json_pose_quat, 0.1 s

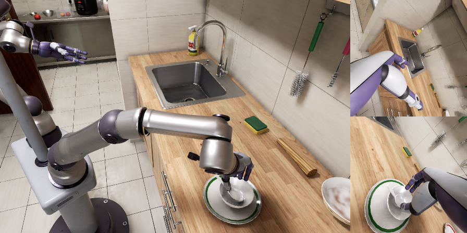R 372 -733 114, 7 -14 -99, 99 16 5, 41, tips 16 22 137, 25 80 138, 6 80 138, -14 81 134. L 263 84 311, 47 -87 -17, -75 -49 44, 106, tips 17 12 136, 28 -115 137, 6 -116 138, -18 -116 134. Camera -81 -943 738, 54 58 -62, 74 -68 1
{"right": {"position": [0.372, -0.733, 0.114], "rotation": [0.072, 0.648, 0.757, -0.030], "gripper": 0.041, "thumb": [0.016, 0.022, 0.137], "index": [0.025, 0.080, 0.138], "middle": [0.006, 0.080, 0.138], "ring": [-0.014, 0.081, 0.134]}, "left": {"position": [0.263, 0.084, 0.311], "rotation": [0.448, 0.728, -0.231, 0.465], "gripper": 0.106, "thumb": [0.017, 0.012, 0.136], "index": [0.028, -0.115, 0.137], "middle": [0.006, -0.116, 0.138], "ring": [-0.018, -0.116, 0.134]}}

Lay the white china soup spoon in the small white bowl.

{"right": {"position": [0.357, -0.710, 0.149], "rotation": [0.071, 0.648, 0.758, -0.029], "index": [0.025, 0.079, 0.138], "middle": [0.005, 0.080, 0.138]}, "left": {"position": [0.263, 0.084, 0.312]}}
